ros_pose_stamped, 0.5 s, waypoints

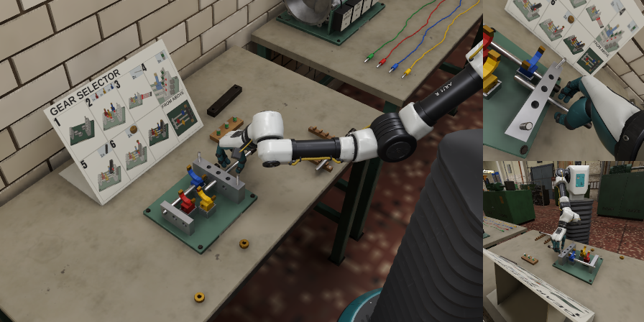R 605 -311 906, -1 0 -100, 71 -71 0, 29, tips 15 25 124, 24 68 125, 6 69 125, -10 40 61, -21 39 56. Base. Camera 708 677 1954, -9 -69 -72, -99 12 1
pose: {position: {x: 0.6049, y: -0.3111, z: 0.9064}, orientation: {x: -0.924, y: -0.381, z: 0.003, w: 0.001}}
gripper: {position: 0.0285}
thumb: {thumb_x: 0.0149, thumb_y: 0.0250, thumb_z: 0.1242}
index: {index_x: 0.0238, index_y: 0.0684, index_z: 0.1251}
middle: {middle_x: 0.0064, middle_y: 0.0685, middle_z: 0.1251}
ring: {ring_x: -0.0097, ring_y: 0.0397, ring_z: 0.0614}
little: {little_x: -0.0213, little_y: 0.0392, little_z: 0.0556}
base: {forward: 0.0000, left: 0.0000, turn_left: 0.000}

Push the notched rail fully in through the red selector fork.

pose: {position: {x: 0.5575, y: -0.3576, z: 0.9040}, orientation: {x: -0.924, y: -0.381, z: 0.003, w: 0.001}}
gripper: {position: 0.0288}
thumb: {thumb_x: 0.0151, thumb_y: 0.0248, thumb_z: 0.1239}
index: {index_x: 0.0234, index_y: 0.0689, index_z: 0.1251}
middle: {middle_x: 0.0064, middle_y: 0.0687, middle_z: 0.1250}
ring: {ring_x: -0.0098, ring_y: 0.0401, ring_z: 0.0651}
little: {little_x: -0.0215, little_y: 0.0391, little_z: 0.0583}
base: {forward: -0.0001, left: -0.0001, turn_left: 0.000}
